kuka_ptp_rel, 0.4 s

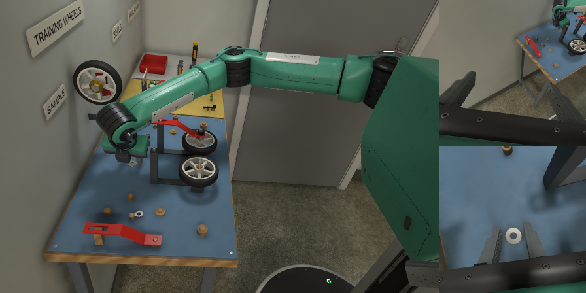R joints 81 25 -93 68 -113 99 138, 712 -259 841, -3 -44 -90, -100 8 -1, 33. L joints 26 72 31 144 -79 90 16, 378 317 1208, 71 -39 -59, -59 -79 -18, 110. Torso joints 597. Base. Camera 552 392 1413, -11 -79 -61, -99 4 13

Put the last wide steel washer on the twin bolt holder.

R: PTP_REL {A1 -0.01, A2 -0.12, A3 -0.05, A4 -0.15, A5 0.00, A6 0.08, A7 -0.05}
R: GRIP(0.0)
L: PTP_REL {A1 0.00, A2 0.02, A3 -0.05, A4 -0.02, A5 -0.02, A6 -0.03, A7 -0.01}
